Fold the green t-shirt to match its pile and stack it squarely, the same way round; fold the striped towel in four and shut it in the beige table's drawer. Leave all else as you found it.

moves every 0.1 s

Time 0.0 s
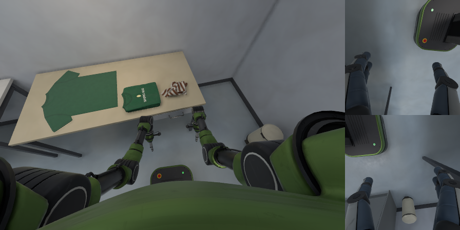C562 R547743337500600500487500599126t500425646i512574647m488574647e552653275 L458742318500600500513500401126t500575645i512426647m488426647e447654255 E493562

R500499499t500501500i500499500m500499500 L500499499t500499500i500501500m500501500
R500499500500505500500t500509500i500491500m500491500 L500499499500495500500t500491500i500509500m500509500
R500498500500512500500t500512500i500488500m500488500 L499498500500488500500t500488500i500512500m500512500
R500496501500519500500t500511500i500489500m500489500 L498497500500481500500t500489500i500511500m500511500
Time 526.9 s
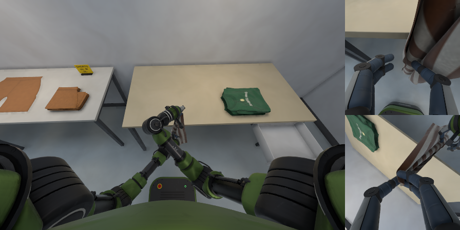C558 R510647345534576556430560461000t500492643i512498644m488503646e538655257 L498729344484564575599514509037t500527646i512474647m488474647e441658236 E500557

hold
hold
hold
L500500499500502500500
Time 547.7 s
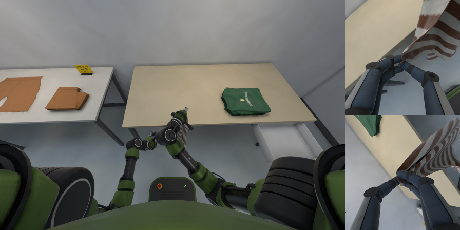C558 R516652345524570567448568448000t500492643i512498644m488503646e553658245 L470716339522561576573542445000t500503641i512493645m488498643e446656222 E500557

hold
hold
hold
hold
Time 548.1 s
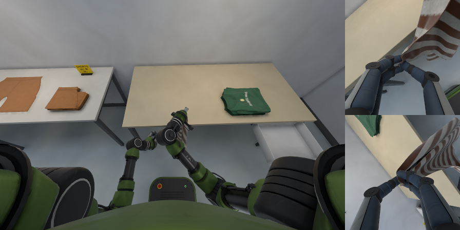C558 R516652345524570567448568448000t500492643i512498644m488503646e553658245 L470716339522561576573542445000t500503641i512493645m488498643e446656222 E500557

hold
hold
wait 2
R504502499500498500500 L495494500500501504500
R507504499501496499500 L489489500501502507500
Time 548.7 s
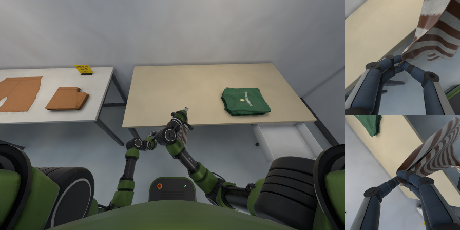C558 R517652345524570567448568448000t500492643i512498644m488503646e553658245 L470716339522561576572542445000t500503641i512493645m488498643e446656222 E500557

R510506500501494498500 L485484501502503509500
R510507500502494498500 L484483501502503509500
R511507500502493498500 L485482501502503510500
R511507499502493498500 L486481501503503510500
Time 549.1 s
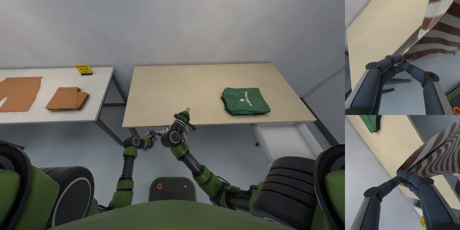C558 R519654346520569570453569445000t500492643i512498644m488503646e558658241 L464711340518562576566550444000t500502641i512493645m488498643e447656222 E500557

R511507499502493498500 L488480501503503510500
R511507499501493498500 L489480501503503510500i500520489
R511508499501493498500 L490480502503502510500
R512508499501493498500 L491480502503502510500
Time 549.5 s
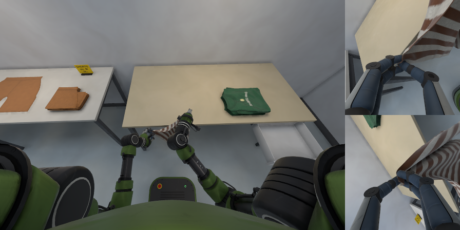C558 R523657346516568572459571442000t500492643i512498644m488503646e563657235 L460704340514561578557559443000t500502641i512494645m488498643e447655221 E500557

R512509499502494498500 L493479502503502509500
R513509499502494498500 L494479501503503509500
R513509500502494498500 L495479501502503509500
R513509499502493498500 L496479501502503509500
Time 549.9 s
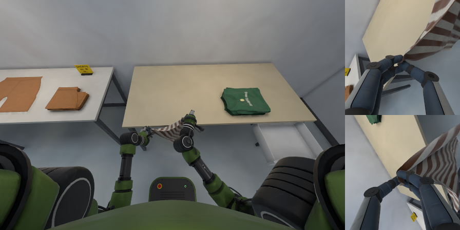C558 R527660346513566574465573441000t500492643i512498644m488503646e567656229 L458698341510560579549566444000t500502641i512494645m488498643e446655221 E500557

R513509499502493498500 L498479502502502509500
R513509499502493498500 L499479502503502509500
R513509500501494498500 L500479502503502509500
R512509500501494498500 L501479502503502509500
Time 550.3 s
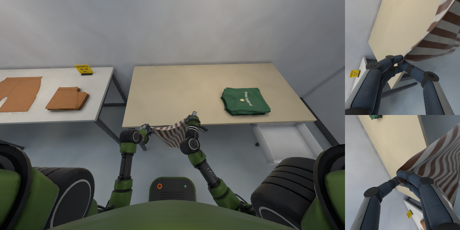C558 R531663346508564576471575440000t500492643i512498644m488503646e569655223 L457691342506559581540573444000t500502641i512494645m488498643e445656221 E500557

R513509500501494498500 L502480502502502508500
R512508500502494498500 L503480502502502508500i500520489
R512508499502495498500 L504481502502502508500
R512508499501495498500 L504481502503502508500
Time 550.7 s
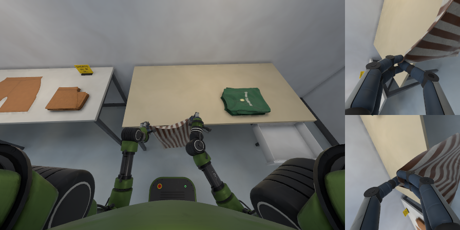C558 R535666347505563577477576439000t500492643i512498644m488503646e570654218 L458684343503557582532577445000t500502641i512494645m488498643e444656223 E500557

R512508499501495498500 L505482501502503507500
R512508500501495498500 L505483501502502507500
R511508500501495498500 L506484501502502506500
R510508500501495498500 L506484502502502506500
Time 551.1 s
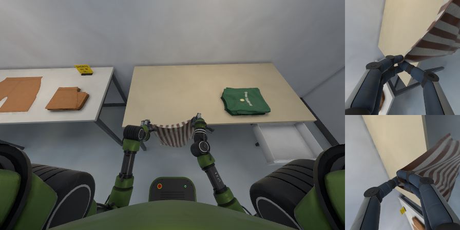C558 R539669347502563578482577439000t500492643i512498644m488503646e568652213 L460679344500555583524581446000t500502641i512494645m488498643e443656224 E500557

R509507499501496499500 L505485502502502506500
R509506499501496499500 L505486501502502506500
R508505499501497499500 L505488501501501505500
R508505499501497499500 L504488501501501504500
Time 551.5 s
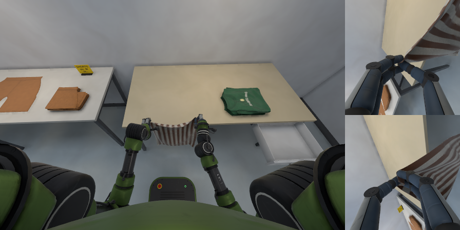C558 R542671347499562579486578439000t500492643i512498644m488503646e566652210 L461674344498554584517583447000t500502641i512494645m488498643e442657226 E500557

L502492500501501503500
R503502499 L501495500
hold
hold
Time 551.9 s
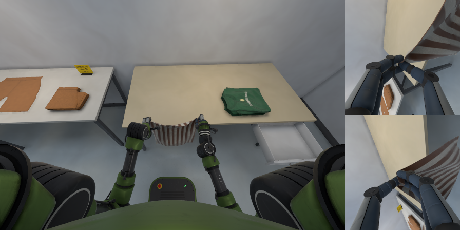C558 R543672347498562579487578439000t500492643i512498644m488503646e565651209 L462672345497553585515584448000t500502641i512494645m488498643e442657228 E500557

hold
hold
hold
R499499500
